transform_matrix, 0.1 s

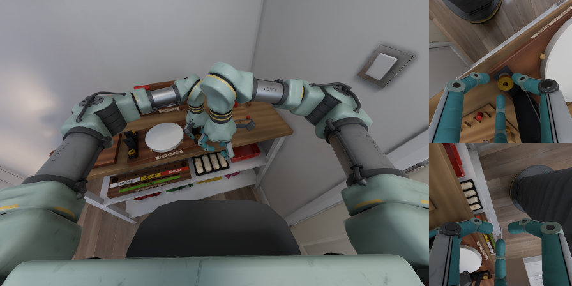R 403 -21 155, 0 0 -100, -87 48 0, 28, tips 0 -22 132, 19 11 132, -19 11 132. L 560 61 60, 0 0 -100, -18 98 0, 46, tips 0 32 147, 26 -16 147, -26 -15 147. Base. Camera 104 -1 555, 64 -1 -77, -1 -100 0
right matrix: -0.485 -0.875 -0.003 0.403 -0.875 0.485 0.001 -0.021 0.001 0.002 -1.000 0.155; gripper: 0.028; thumb: 0.000 -0.022 0.132; index: 0.019 0.011 0.132; middle: -0.019 0.011 0.132
left matrix: -0.984 -0.179 -0.002 0.560 -0.179 0.984 -0.001 0.061 0.002 0.000 -1.000 0.060; gripper: 0.046; thumb: 0.000 0.032 0.147; index: 0.026 -0.016 0.147; middle: -0.026 -0.015 0.147
base: 0.000 0.000 0.000

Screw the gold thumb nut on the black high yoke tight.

right matrix: -0.485 -0.875 -0.003 0.403 -0.875 0.485 0.001 -0.022 0.001 0.003 -1.000 0.155
left matrix: -0.978 -0.207 -0.001 0.577 -0.207 0.978 -0.001 0.050 0.002 -0.001 -1.000 0.060; thumb: 0.000 0.031 0.147
